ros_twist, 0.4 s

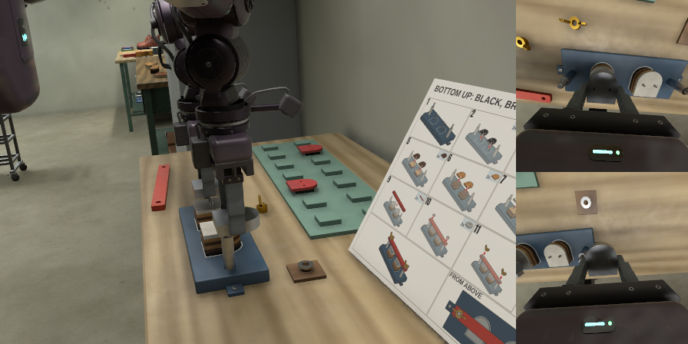R 378 -255 123, 0 0 -100, -8 -100 0, 53. L 387 -32 97, 0 0 -100, -8 -100 0, 53. Base. Camera 236 -891 398, 26 91 -31, 95 -30 -7

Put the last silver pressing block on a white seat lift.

right_twist: {linear: {x: 0.000, y: 0.000, z: 0.000}, angular: {x: 0.00, y: 0.00, z: 0.00}}
right_gripper: {position: 0.044}
left_twist: {linear: {x: -0.002, y: 0.002, z: -0.011}, angular: {x: 0.00, y: 0.00, z: 0.00}}
left_gripper: {position: 0.043}
cmd_vel: {linear: {x: 0.000, y: 0.000}, angular: {z: 0.000}}
